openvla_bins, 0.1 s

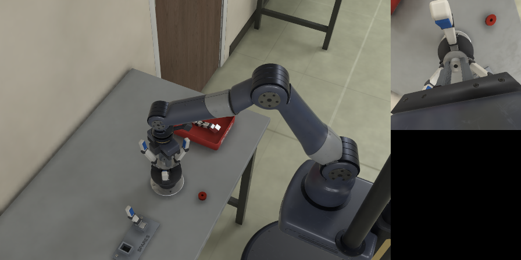R -100 99 1447, 1 64 77, 65 58 -48, 23. Camera 1315, 0 -64 -77

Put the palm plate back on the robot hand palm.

129 129 129 128 128 128 2
